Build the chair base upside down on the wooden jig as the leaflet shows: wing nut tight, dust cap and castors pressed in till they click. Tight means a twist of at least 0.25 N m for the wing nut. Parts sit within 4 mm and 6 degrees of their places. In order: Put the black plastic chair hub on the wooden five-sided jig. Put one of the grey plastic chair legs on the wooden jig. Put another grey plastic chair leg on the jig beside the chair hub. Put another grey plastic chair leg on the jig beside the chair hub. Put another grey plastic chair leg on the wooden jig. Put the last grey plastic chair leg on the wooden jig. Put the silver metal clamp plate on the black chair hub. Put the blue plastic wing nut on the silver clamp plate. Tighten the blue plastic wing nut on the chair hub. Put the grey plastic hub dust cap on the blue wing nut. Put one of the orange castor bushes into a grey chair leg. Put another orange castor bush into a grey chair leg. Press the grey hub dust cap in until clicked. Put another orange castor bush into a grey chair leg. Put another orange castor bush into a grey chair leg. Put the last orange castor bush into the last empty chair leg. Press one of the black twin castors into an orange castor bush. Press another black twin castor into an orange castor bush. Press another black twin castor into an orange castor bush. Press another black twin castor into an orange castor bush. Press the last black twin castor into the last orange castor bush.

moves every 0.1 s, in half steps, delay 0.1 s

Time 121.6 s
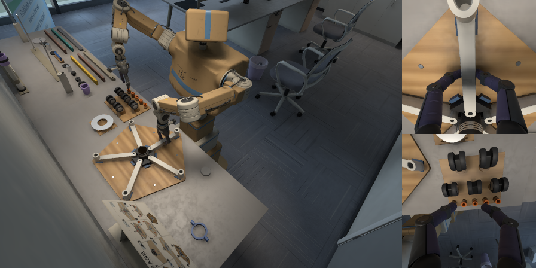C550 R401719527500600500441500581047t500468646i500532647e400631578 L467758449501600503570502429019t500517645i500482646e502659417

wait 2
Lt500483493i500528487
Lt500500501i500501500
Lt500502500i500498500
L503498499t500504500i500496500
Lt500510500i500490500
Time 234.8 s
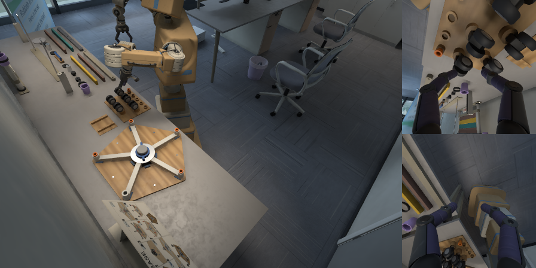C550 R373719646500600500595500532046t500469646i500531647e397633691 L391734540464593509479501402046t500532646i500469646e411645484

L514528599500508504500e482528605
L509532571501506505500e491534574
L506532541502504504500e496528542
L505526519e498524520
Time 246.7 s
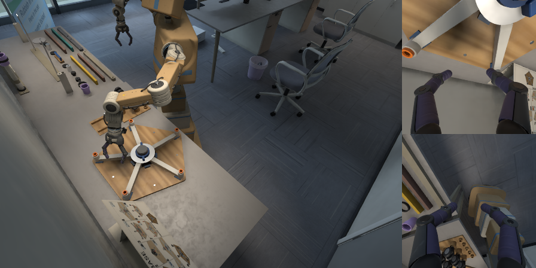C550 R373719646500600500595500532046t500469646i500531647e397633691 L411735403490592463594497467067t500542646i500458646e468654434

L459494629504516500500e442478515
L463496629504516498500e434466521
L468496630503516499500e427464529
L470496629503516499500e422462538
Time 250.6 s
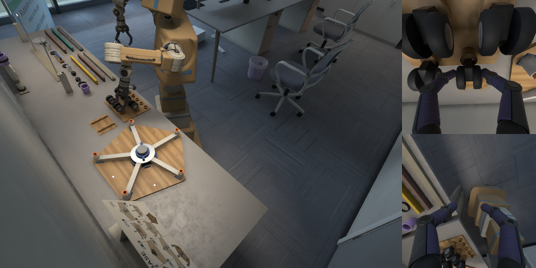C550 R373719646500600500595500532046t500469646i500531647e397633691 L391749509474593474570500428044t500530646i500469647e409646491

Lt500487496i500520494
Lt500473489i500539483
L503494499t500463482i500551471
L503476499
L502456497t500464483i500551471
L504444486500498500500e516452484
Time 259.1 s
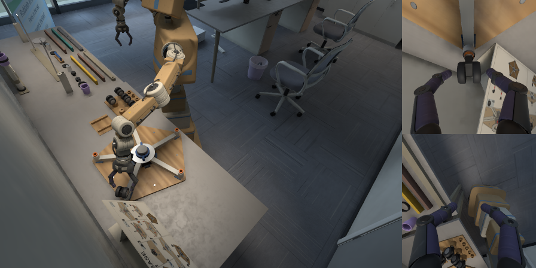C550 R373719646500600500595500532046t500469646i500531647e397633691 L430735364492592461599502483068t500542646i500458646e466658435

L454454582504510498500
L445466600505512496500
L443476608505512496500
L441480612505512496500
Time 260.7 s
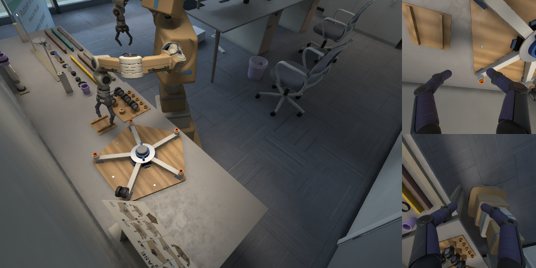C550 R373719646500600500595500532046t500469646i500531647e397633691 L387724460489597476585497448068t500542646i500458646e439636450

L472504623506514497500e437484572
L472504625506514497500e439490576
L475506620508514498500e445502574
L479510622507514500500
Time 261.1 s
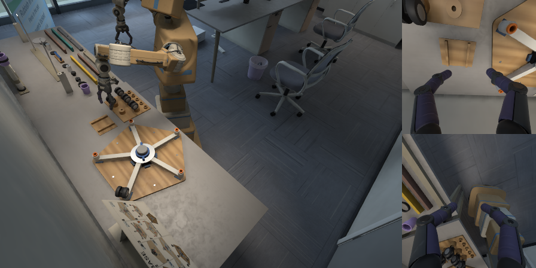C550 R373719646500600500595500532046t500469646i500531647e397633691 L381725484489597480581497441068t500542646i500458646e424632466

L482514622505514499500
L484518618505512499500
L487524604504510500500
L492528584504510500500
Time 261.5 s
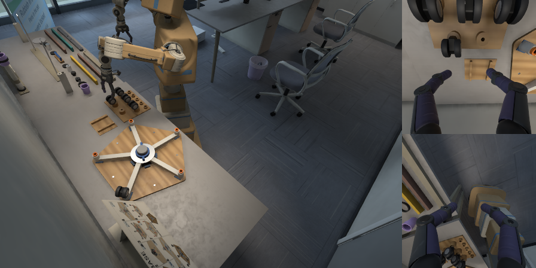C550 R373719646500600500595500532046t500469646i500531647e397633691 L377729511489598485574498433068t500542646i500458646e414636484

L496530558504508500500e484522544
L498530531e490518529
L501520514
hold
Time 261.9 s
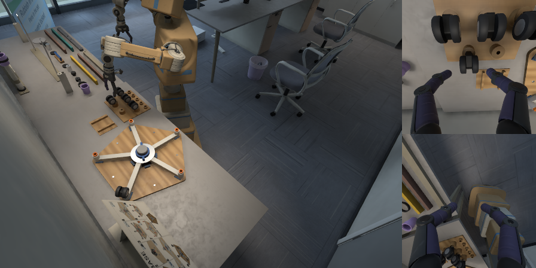C550 R373719646500600500595500532046t500469646i500531647e397633691 L375736525489599488571499429068t500542646i500458646e410641495

hold
L502498497
hold
hold
L503498495
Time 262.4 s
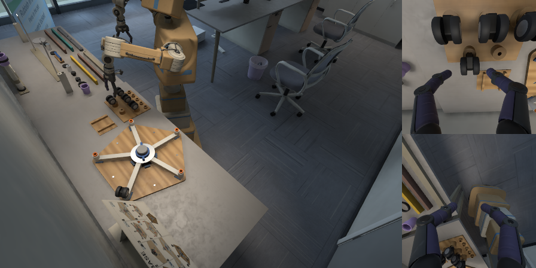C550 R373719646500600500595500532046t500469646i500531647e397633691 L375737526489599488570499429068t500542646i500458646e409641496

L504498493
hold
hold
hold
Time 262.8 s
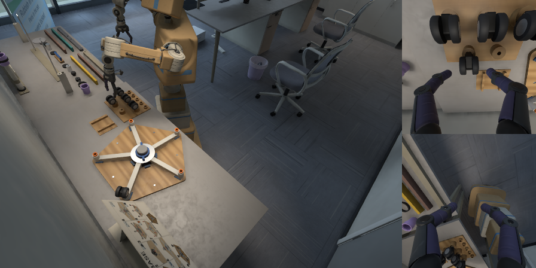C550 R373719646500600500595500532046t500469646i500531647e397633691 L375737525489599488570499429068t500542646i500458646e409641495

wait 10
L503510499502502501500t500495500i500505500
L504524498
L504536498503500499500t500495500i500505500
L503542499t500495500i500505500
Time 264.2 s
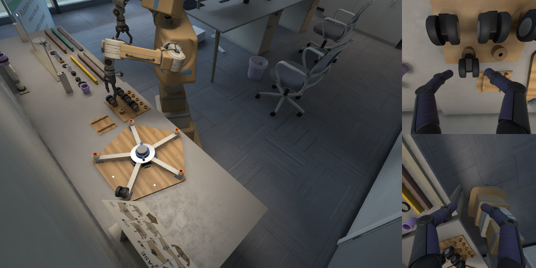C550 R373719646500600500595500532046t500469646i500531647e397633691 L375741525489599489570500428060t500538646i500462646e409643495

L503540499t500495500i500505500
L503530499t500495500i500505500
L503514499t500495500i500505500
Lt500495500i500505500
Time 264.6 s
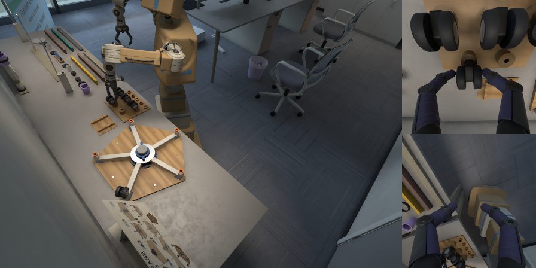C550 R373719646500600500595500532046t500469646i500531647e397633691 L375749525489599489570500429049t500533646i500467646e408650495

Lt500495500i500505500
Lt500500499i500504500
Lt500493498i500510498
Lt500478493i500531489
L503494499t500465485i500546476
L503478499t500463483i500550472
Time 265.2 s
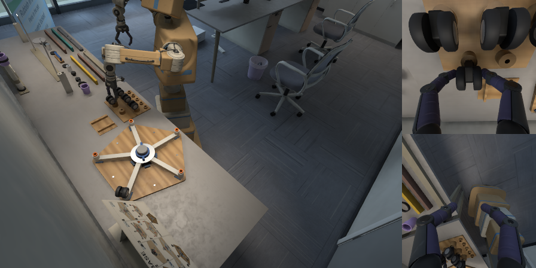C550 R373719646500600500595500532046t500469646i500531647e397633691 L375749525489599490570500429042t500529646i500471646e408650495

L502456497t500463482i500550471
L504438486500504500500
L505432468500506500500t500464483e517448471
L506440434500510500500i500551471
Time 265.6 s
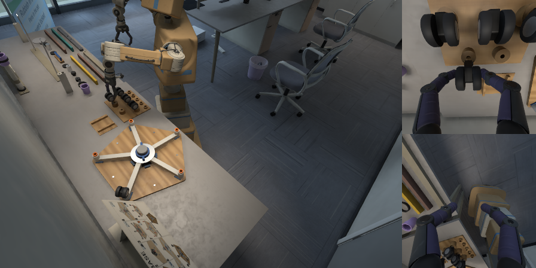C550 R373719646500600500595500532046t500469646i500531647e397633691 L375741524489599489569500428040t500527645i500471646e409645493

L506450399500516500500
L507462381502518501500
L510472373499520502500
L510482376499520502500e555484423
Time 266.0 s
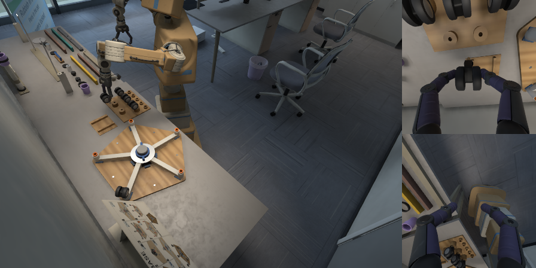C550 R373719646500600500595500532046t500469646i500531647e397633691 L376730505487599492561502421040t500527645i500471646e418636475

L508486377499520502500e555492430
L509488375499520502500e556514429
L509490371497520501500e556524433
L510494373497520501500e550528446
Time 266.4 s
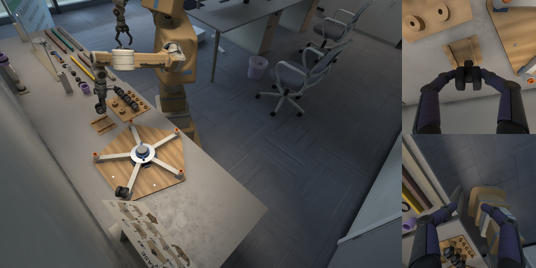C550 R373719646500600500595500532046t500469646i500531647e397633691 L377727477484599494548502412039t500527645i500471646e431635457

L508496372498522503500e544526456
L508498377498522503500e536526466
L507496374496520502500e527530474
L509500378496520502500e511528486
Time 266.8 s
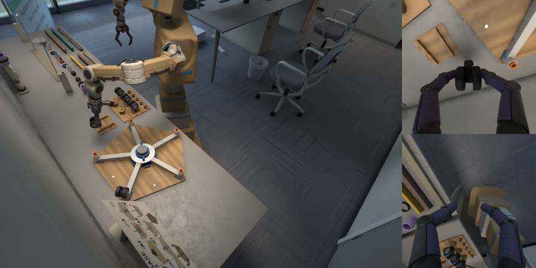C550 R373719646500600500595500532046t500469646i500531647e397633691 L378727449482598496533502406039t500527645i500471646e442641446

L509502382496520502500e495524497
L505504396496516502500e484524504
L506508415496514502500e472526512
L503510444496510502500e471526513
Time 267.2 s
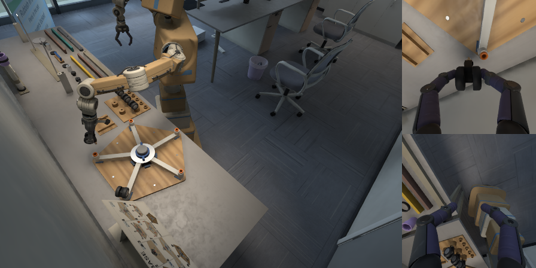C550 R373719646500600500595500532046t500469646i500531647e397633691 L380728426481598498521502402039t500527645i500471646e443646444

L501510466497506501500
L503504488497502501500
hold
L501496503
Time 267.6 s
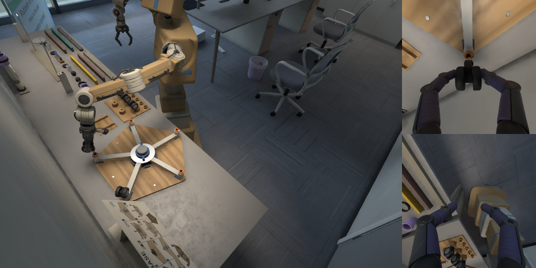C550 R373719646500600500595500532046t500469646i500531647e397633691 L380731414480598498514501401039t500527645i500471646e439650446

hold
hold
hold
hold
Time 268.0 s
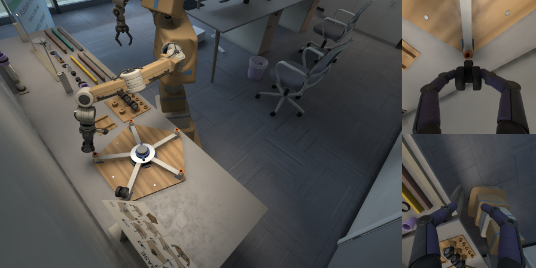C550 R373719646500600500595500532046t500469646i500531647e397633691 L380731414479598497514500401039t500527645i500471646e439650446

L504496505
L502496508
hold
hold
hold
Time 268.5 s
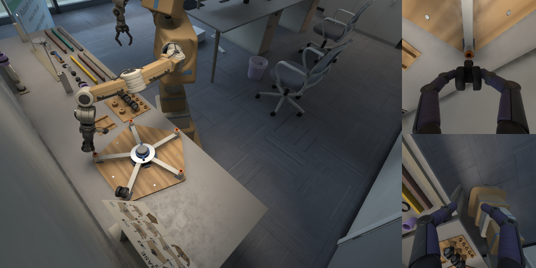C550 R373719646500600500595500532046t500469646i500531647e397633691 L380731414479598497514500401039t500527645i500471646e439650446

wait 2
L504508500502500501500
L505520499503502502500
L505526499
L503526502502500501500
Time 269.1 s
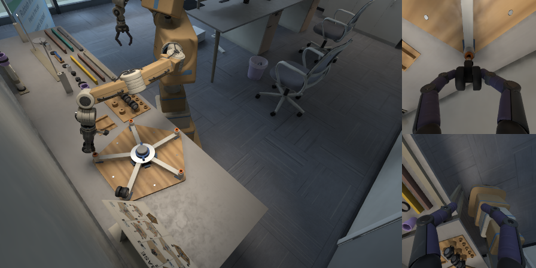C550 R373719646500600500595500532046t500469646i500531647e397633691 L380733414479598499514502401039t500527645i500471646e439652446

L502522504
L503518502
L503516502
L501516503
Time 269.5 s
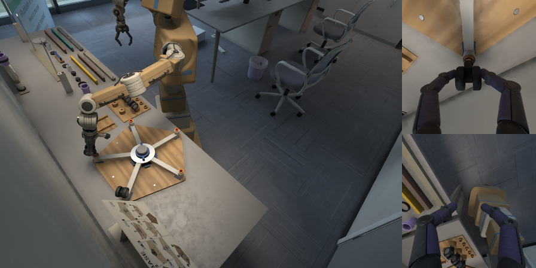C550 R373719646500600500595500532046t500469646i500531647e397633691 L380739414479598500514503401039t500527645i500471646e439655446

L501516503
L501520503
L501520503
L503516502
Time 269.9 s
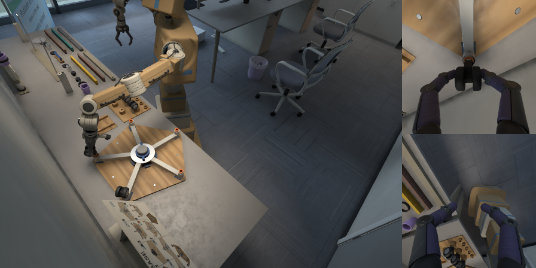C550 R374719646500600500595500532046t500469646i500531647e397633690 L380740414478598499514502401039t500527645i500471645e438657447

L503506502
L505496503
L505492503
L503490502
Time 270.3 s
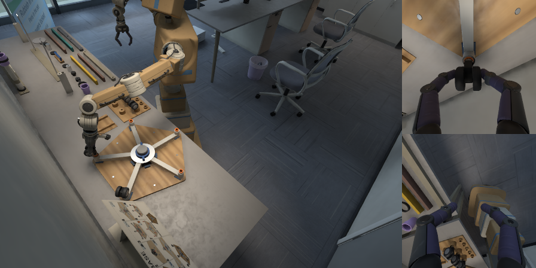C550 R373719646500600500595500532046t500469646i500531647e397633690 L380740414478598499514502401039t500527645i500471646e438656446

L502490504
L502490504
hold
hold
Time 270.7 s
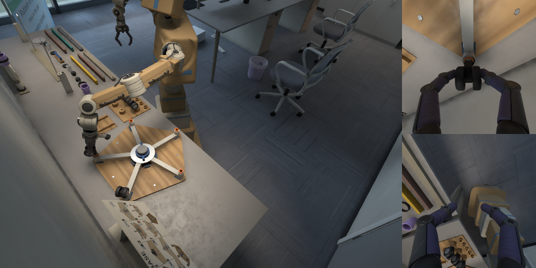C550 R373719646500600500595500532046t500469646i500531647e397633691 L380740414479598500514503401039t500527645i500471646e439656446

L502494504t500472489i500541482
L502496504t500490497i500515496
Lt500501500i500499500
Lt500503500i500497500
Lt500505500i500496500
Lt500513500i500488500
Lt500513501
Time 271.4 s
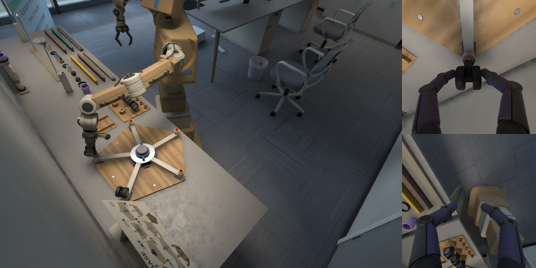C550 R373719646500600500595500532046t500469646i500531647e397633691 L380740414478598500514503401047t500531645i500468646e439656446

Lt500509501i500493500
L505486503
L504466505
L506448525501496498500
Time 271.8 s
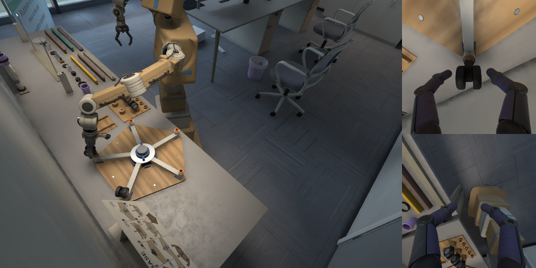C550 R373719646500600500595500532046t500469646i500531647e397633691 L380739414478598500514503401068t500543646i500458646e439655446

L511436560503490495500
L516442591504486493500
L520458616504484493500e527472490
L523476627505482491500e512472500
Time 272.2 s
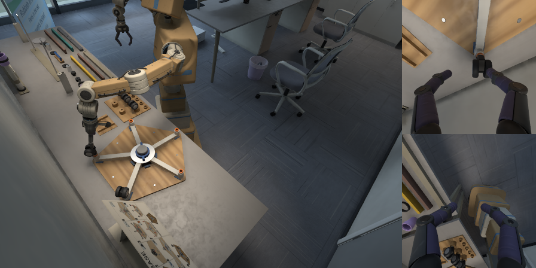C550 R373719646500600500595500532046t500469646i500531647e397633691 L381728423480598500519503402068t500543646i500458646e445648443

L522488632506482490500e491472511
L522496636506480490500e478476517
L523498634508480491500e471476522
L522498632508480491500e459480529
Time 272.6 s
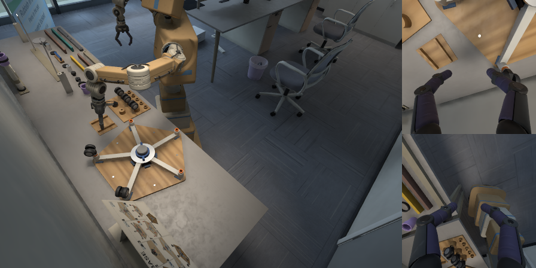C550 R373719646500600500595500532046t500469646i500531647e397633691 L386724453487599499534504406068t500543646i500458646e446642444

L523498634506480490500e447484538
L523500634506480490500e443474550
L522500636505480491500e437476560
L521500633503480490500e435490564
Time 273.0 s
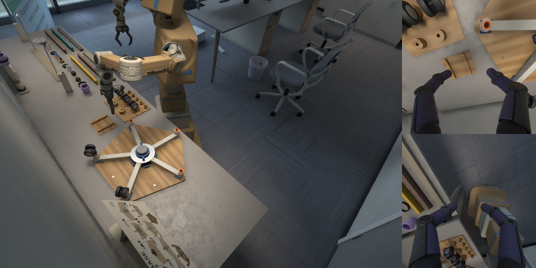C550 R373719646500600500595500532046t500469646i500531647e397633691 L390724482493600501548504413068t500543646i500458646e437636452

L523500634504480489500e431500573
L521506629505480491500e437502579
L523516627505482491500
L520528612504484493500
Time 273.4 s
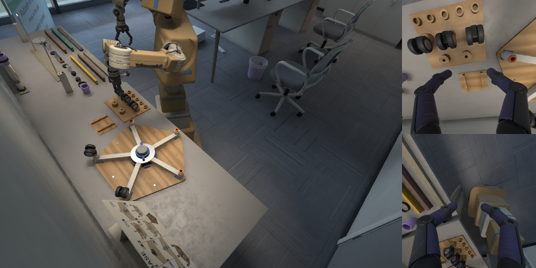C550 R373719646500600500595500532046t500469646i500531647e397633691 L395725511499600502561502421068t500543646i500458646e422635468

L515540588503486495500
L510546557502492497500
L507540527501496498500
L505526508
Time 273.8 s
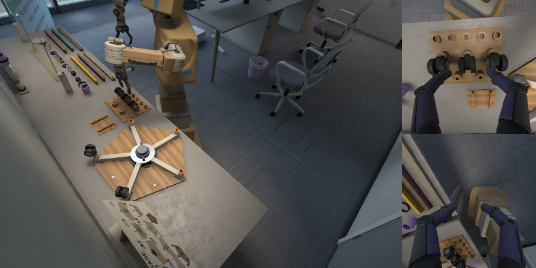C550 R373719646500600500595500532046t500469646i500531647e397633691 L398733531503600503569500428068t500543646i500458646e413641483

L503510499
hold
hold
L503498499
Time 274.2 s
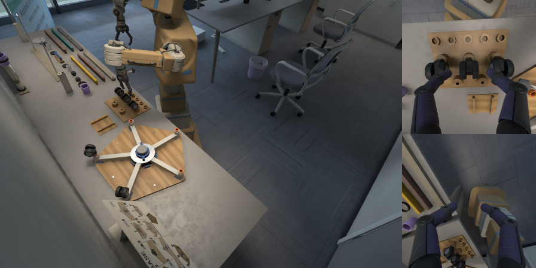C550 R373719646500600500595500532046t500469646i500531647e397633691 L398737532504600503570500428068t500543646i500458646e411644484

hold
hold
L503498495
hold
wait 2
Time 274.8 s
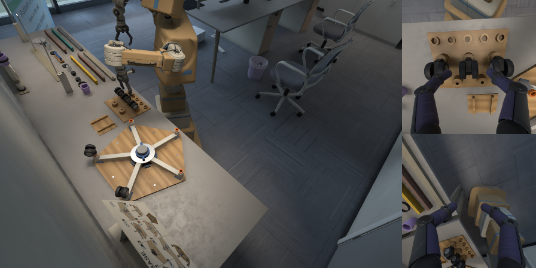C550 R373719646500600500595500532046t500469646i500531647e397633691 L398737532504600503569500428068t500543646i500458646e412644484

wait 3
L501510498503498499500t500495500i500505500
L499524497
L499536497t500495500i500505500
L501544498t500495500i500505500
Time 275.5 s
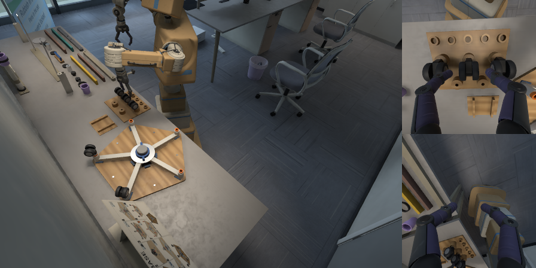C550 R373719646500600500595500532046t500469646i500531647e397633691 L398739532504600504570500429064t500541646i500460646e411647483

L503540499t500495500i500505500
L503528499t500495500i500505500e496514507
L503514499t500495500i500505500e497504505
L503502499t500495500i500505500
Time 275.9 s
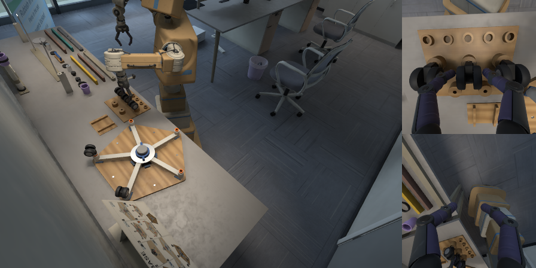C550 R373719646500600500595500532046t500469646i500531647e397633691 L398749531504600504570500429051t500534646i500466646e410652484

Lt500495500i500505500
Lt500499500i500505500
Lt500487497i500519495
Lt500473490i500538484
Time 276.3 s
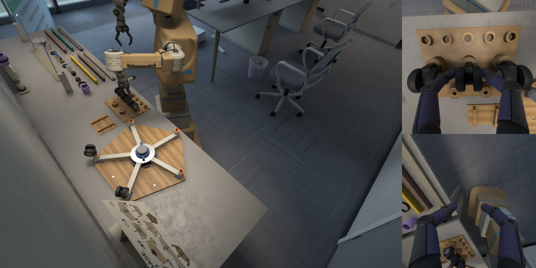C550 R373719646500600500595500532046t500469646i500531647e397632691 L398749532504600504570500429044t500530646i500470647e410652485

L503494499t500462482i500550471
L503474499
L502450497500502500500t500463482i500551471
L499430483500514500500
